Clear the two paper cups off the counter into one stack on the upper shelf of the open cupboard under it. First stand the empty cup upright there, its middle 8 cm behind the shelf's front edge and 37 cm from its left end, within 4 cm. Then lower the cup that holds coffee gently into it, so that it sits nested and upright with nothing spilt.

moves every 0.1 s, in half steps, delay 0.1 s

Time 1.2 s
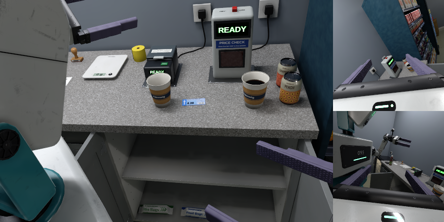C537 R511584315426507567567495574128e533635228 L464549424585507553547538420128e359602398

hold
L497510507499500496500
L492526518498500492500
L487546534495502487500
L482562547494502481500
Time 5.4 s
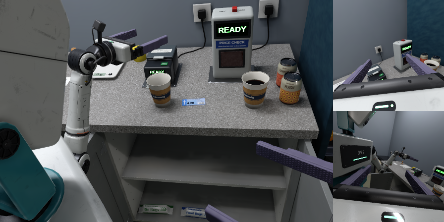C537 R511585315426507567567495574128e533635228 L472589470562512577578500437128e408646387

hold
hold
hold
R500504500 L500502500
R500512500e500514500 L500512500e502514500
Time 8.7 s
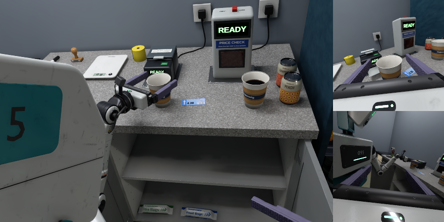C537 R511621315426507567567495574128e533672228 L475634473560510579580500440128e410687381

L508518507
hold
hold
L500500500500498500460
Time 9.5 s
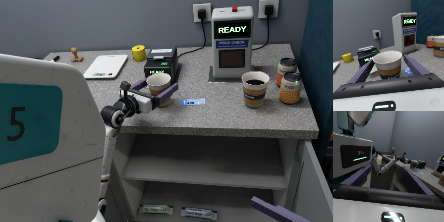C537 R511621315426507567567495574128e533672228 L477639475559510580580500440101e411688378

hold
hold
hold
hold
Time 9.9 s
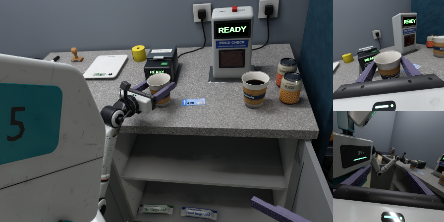C537 R511621315426507567567495574128e533672228 L477639475559510580580500440080e411688379

L500488500500500500497
L500474500
L500466500500500500496
L500468500500500500490
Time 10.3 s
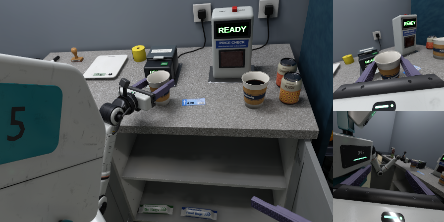C537 R511621315426507567567495574128e533672228 L477635475559510580580500440078e411687380

L500482500
L500494500500500500504
hold
hold
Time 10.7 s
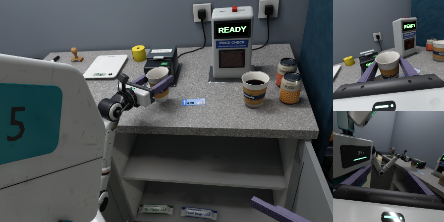C537 R511621315426507567567495574128e533672228 L477632475559510580580500440071e413685383

hold
hold
hold
L500500500500500500495
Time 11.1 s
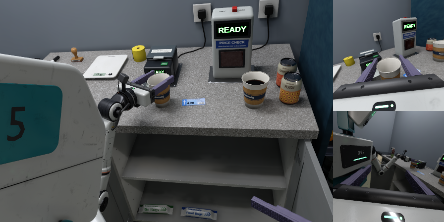C537 R511621315426507567567495574128e533672228 L477632475559510580580500440080e413685383

hold
hold
hold
hold
hold
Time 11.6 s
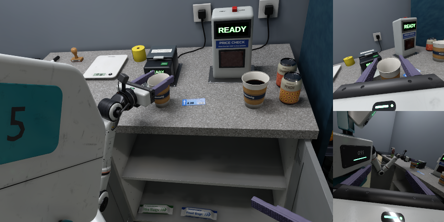C537 R511621315426507567567495574128e533672228 L477632475559510580580500440077e413685383

hold
hold
L500500500500500500536
hold
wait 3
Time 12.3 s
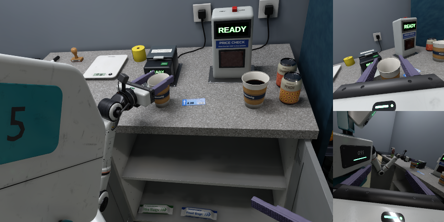C537 R511621315426507567567495574128e533672228 L477632475559510580580500440086e413685383

hold
hold
hold
L500504500
L500518500
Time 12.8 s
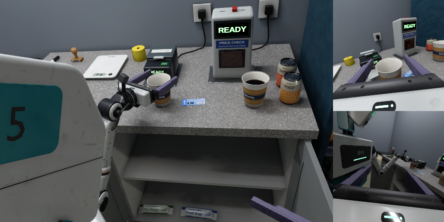C537 R511621315426507567567495574128e533672228 L477632475559510580580500440112e413685383

L500530500
L500532500
L500526500
L500516500
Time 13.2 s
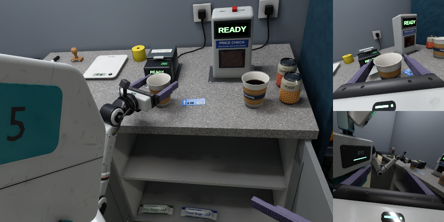C537 R511621315426507567567495574128e533672228 L477638475559510580580500440112e411687380

hold
hold
L500498500500500500466
hold
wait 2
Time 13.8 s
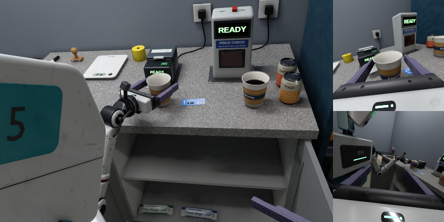C537 R511621315426507567567495574128e533672228 L477639475559510580580500440110e411688379

hold
hold
hold
hold
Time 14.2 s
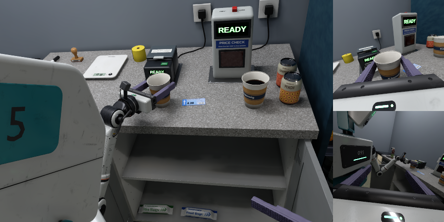C537 R511621315426507567567495574128e533672228 L477639475559510580580500440081e411688379

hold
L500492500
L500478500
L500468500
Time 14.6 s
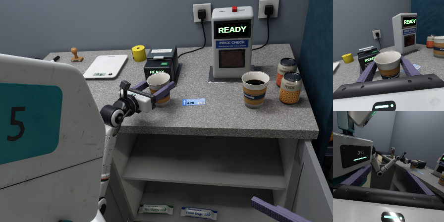C537 R511621315426507567567495574128e533672228 L477636475559510580580500440079e411687380

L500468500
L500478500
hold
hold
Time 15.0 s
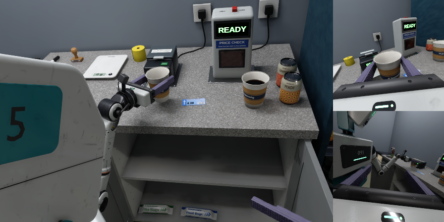C537 R511621315426507567567495574128e533672228 L477632475559510580580500440082e412685383

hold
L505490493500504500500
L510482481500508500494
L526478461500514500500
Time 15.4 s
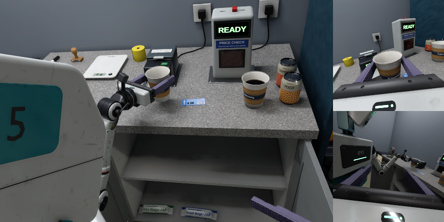C537 R511621315426507567567495574128e533672228 L478630473562510578579500438085e412685385

L544478441502522500500
L557478424500530500490
L563480414500536500500
L566480410500538500500
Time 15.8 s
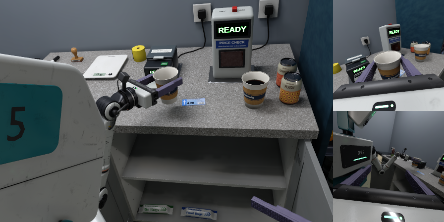C537 R511621315426507567567495574128e533672228 L487626460574510566567500426079e412684386

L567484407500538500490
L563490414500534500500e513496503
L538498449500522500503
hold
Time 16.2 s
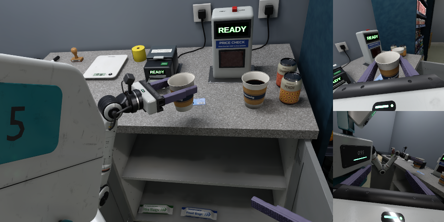C537 R511621315426507567567495574128e533672228 L501623441589510545545500411072e413682387

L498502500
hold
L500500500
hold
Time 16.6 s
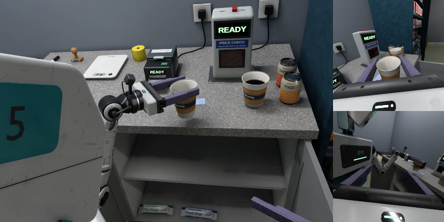C537 R511621315426507567567495574128e533672228 L501623441589510544544500410078e413682387

L506504499500502500500
L518514498500504500500
L532526497500508500500
L544532494500512500500
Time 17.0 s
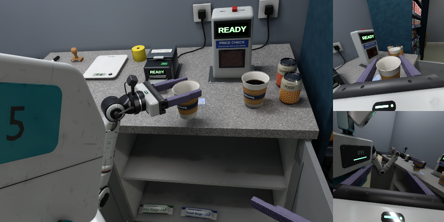C537 R511621315426507567567495574128e533672228 L504625441590510542542500409079e413683387

L550538493500512500500
L550538495500512500500
L546536494500512500500
L536528494500510500500
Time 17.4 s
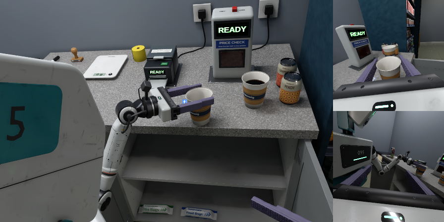C537 R511621315426507567567495574128e533672228 L515633439594509533533500406080e415684385

L526526496498508500500
L516520498
L506514499
hold
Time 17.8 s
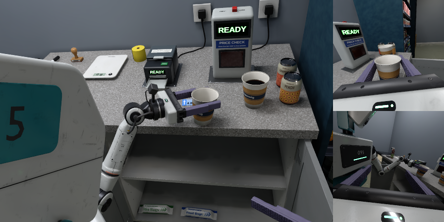C537 R511621315426507567567495574128e533672227 L519636439595509529529500404079e416684384

hold
L500494500502500498500
L500486500503500493500
L500478500504500491500
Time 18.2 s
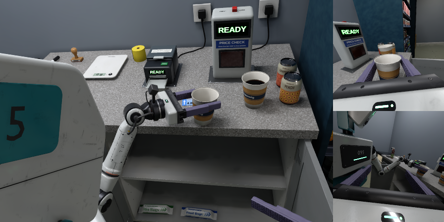C537 R511621315426507567567495574128e533672228 L519636439595508529529500404079e416684384

L502476498504500491500
L502476498502500489500
L502480498502502491500
hold
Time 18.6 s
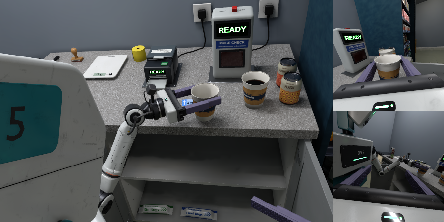C537 R511621315426507567567495574128e533672228 L519630438596500529529500404079e417685383

L500496500
hold
hold
L501500477500506500500
L499498451500512500500
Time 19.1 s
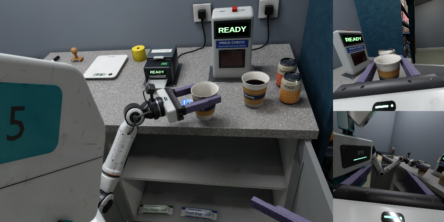C537 R511621315426507567567495574128e533672228 L519630438596499528528500404079e417685383

L500498426500520500500e489510488
L502500407500526500500
L505516401500526500500
L510536406500522500500
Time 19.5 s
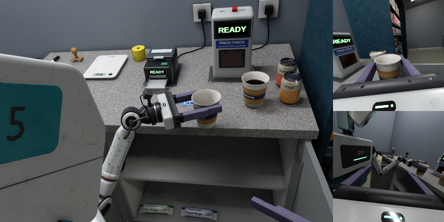C537 R511621315426507567567495574128e533672228 L519630421599499513513500401079e413687380

L516558423500518500500
L521576438500512500500
L525590456
L526596468500502500500e484522436
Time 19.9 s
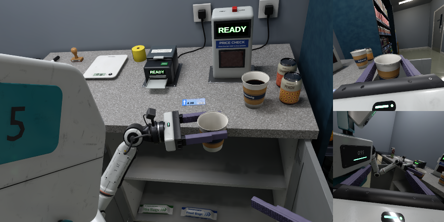C537 R511621315426507567567495574128e533672228 L523642406600499502502500400079e409692371

L524598478500500500500
L521600491500496500500
L514600509500492500500
L510600525500488500500
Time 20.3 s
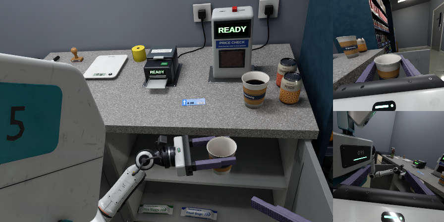C537 R511621315426507567567495574128e533672228 L528666401600499504504500400079e404696357

L501596541500484500500
L496590554500480502500e505504474
L488582568500478502500e512504479
L484574575500476500500e519504484
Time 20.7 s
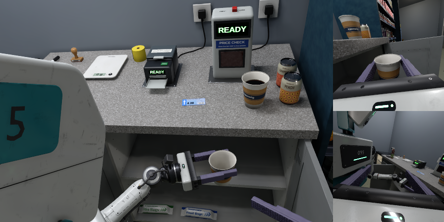C537 R511621315426507567567495574128e533672228 L528686411599499516516500401079e405697352

L479570582500476500500e524502487
L476566585500474502500e532502489
L474560588500474502500
L473556590500472502500
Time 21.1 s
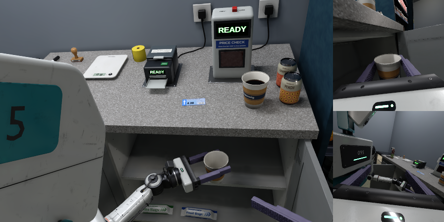C537 R511621315426507567567495574128e533672227 L524701429594499534534500406079e411697350

L471554592500472500500
L469554593500472500500
L469554593500474502500
L469554591498474502500
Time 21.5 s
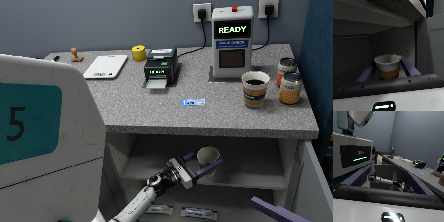C537 R511621315426507567567495574128e533672228 L518711447586498550550500414079e420696351

L469552591498472502500
L472552586500474502500
L476548569500480502500
L482542549498484502500
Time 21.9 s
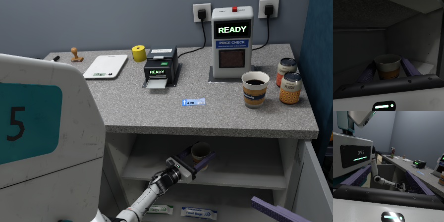C537 R511621315426507567567495574128e533672227 L511723466575498566566500425079e432691360

L490538527
L497536513500496500500
L499534506500498500500
L500530502
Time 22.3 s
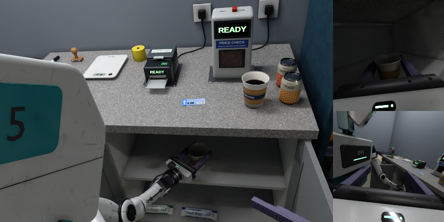C537 R511621315426507567567495574128e533672227 L509732474570498571571500430079e437684375

hold
hold
hold
L502506498498500500540
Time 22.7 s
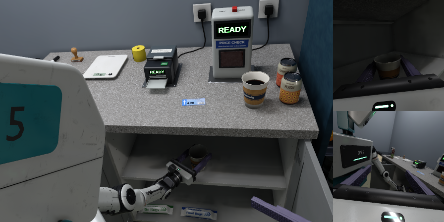C537 R511621315426507567567495574128e533672227 L509734474570498572572500430079e436682379

L502506498498500500540
L500504498500500500540
L500502498500500500540
L500496502500500500526
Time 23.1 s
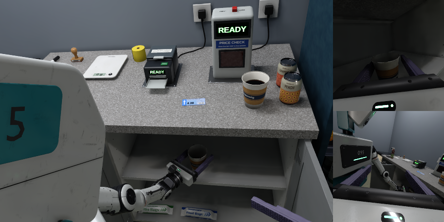C537 R511621315426507567567495574128e533672228 L509735473570499572572500430102e436682380

L502498500
hold
hold
hold
hold
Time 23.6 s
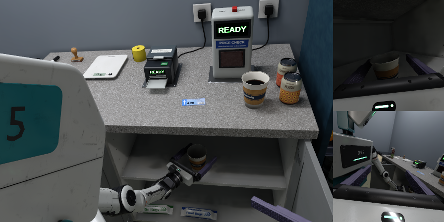C537 R511621315426507567567495574128e533672228 L509735474570499571572500430128e437682379

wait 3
L490498490e487526462
L477492479e479546425
L474484465
L460478458
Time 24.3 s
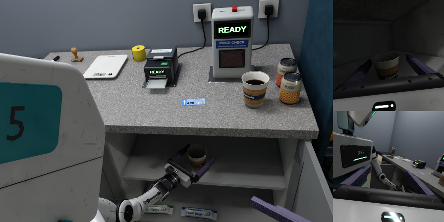C537 R511621315426507567567495574128e533672228 L505733470570500571571500430128e433690366

L451474445
L459462433502506500500
L479448423502512500500e415524429
L507438419502518498500e411514450
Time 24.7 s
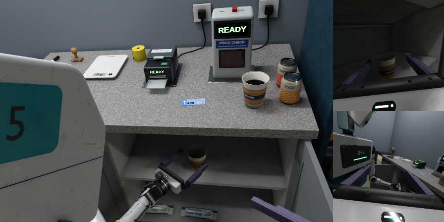C537 R511621315426507567567495574128e533672228 L497727458572500569569500428128e423696350

L530434415502524498500
L547434418502528500500
L556434422502530500500
L561436425502530498500
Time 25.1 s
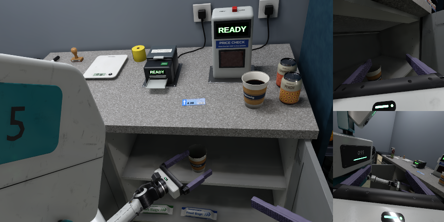C537 R511621315426507567567495574128e533672228 L504714439583500556556500417128e404697344

L563438425502532498500
L566440426502532500500
L568440430500532500500
L569438431500532498500
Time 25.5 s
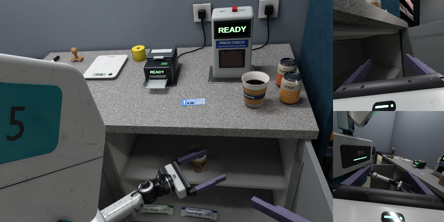C537 R511621314426507567567495574128e533672228 L517701423593499537537500407128e393695356

L498504502498500498500
hold
hold
hold
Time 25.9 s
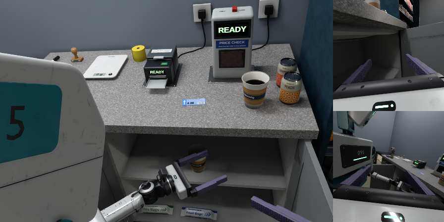C537 R511621315426507567567495574128e533672228 L517702423593499537537498407128e393695356

hold
L521496491502504498500
L542490478503510493500
L566484467504514489500
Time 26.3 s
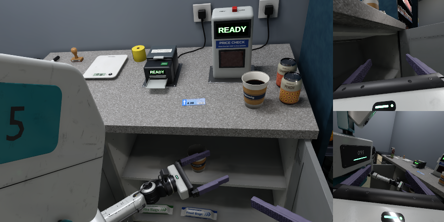C537 R511621315426507567567495574128e533672228 L522701421594496534533499406128e397696355

L581476459505518487500
L585464450505516485500
L577450448505512487500
L559432450504502491500
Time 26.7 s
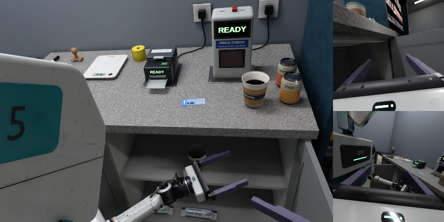C537 R511621315426507567567495574128e533672228 L539693411596485522523499403128e413697352

L538420457503490493500
L518410459503482495500
L506404464502478498500
L495402470500474498500e473484590
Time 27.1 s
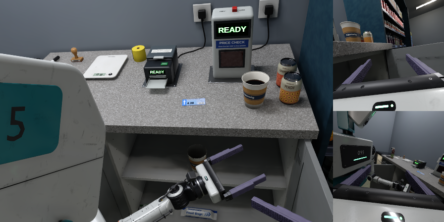C537 R511621315426507567567495574128e533672228 L545673402592481533534500406128e412696356

L489406478500472500500e501482567
L492406490498472502500
L497402507498472502500
L504406528498474502500
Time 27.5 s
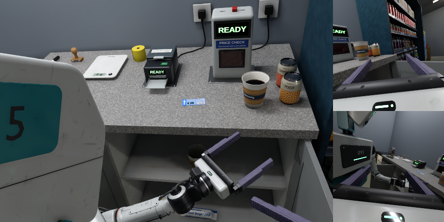C537 R511621315426507567567495574128e533672227 L543655399585482550551500414128e414693365

L508412547497478503500
L515424566497482505500
L520438582497484505500
L522450591497486505500
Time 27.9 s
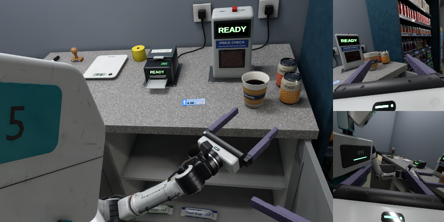C537 R511621315426507567567495574128e532672227 L546635413575486564565500424128e433686373

L523454593495488505500
L522462598493488506500e549454536
L522470598492488508500e548452532
L519482596490486510500
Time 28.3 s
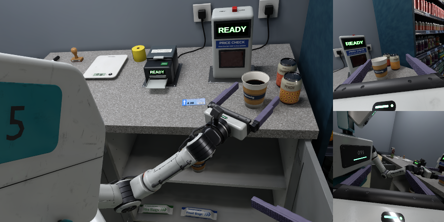C537 R511621315426507567567495574128e532672227 L551628431570491571571500430128e441679380

L515492595488484511500
L511500575490488508500
L507502552493492506500
L504502528497494503500
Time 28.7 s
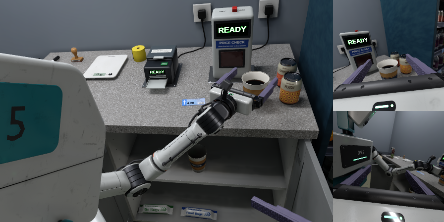C537 R511621315426507567567495574128e533672227 L554626451563502578578500437128e451667387

hold
L500502500
hold
L500502500
L506508507
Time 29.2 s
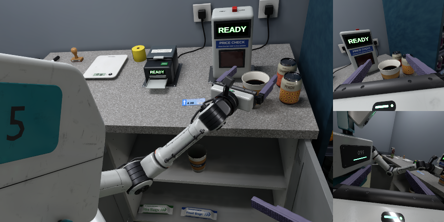C537 R511621315426507567567495574128e533672227 L554626452562503579579500438128e452666387

L509518514
L514526517
L515530521
L515526519
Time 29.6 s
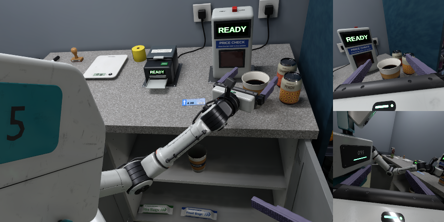C537 R511621315426507567567495574128e533672228 L557630455562503579579500438128e452666387

L509520514
L506510507
hold
hold
